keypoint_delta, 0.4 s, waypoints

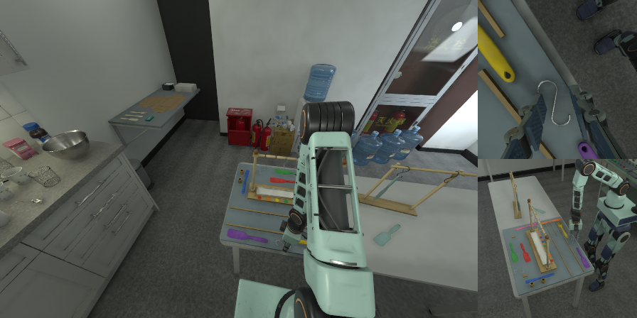R 223 805 285, 0 100 -1, -46 -2 -89, 34. Base. Camera 1599, 0 67 74, 100 0 0

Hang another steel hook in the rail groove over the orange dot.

R520508498 B500500500
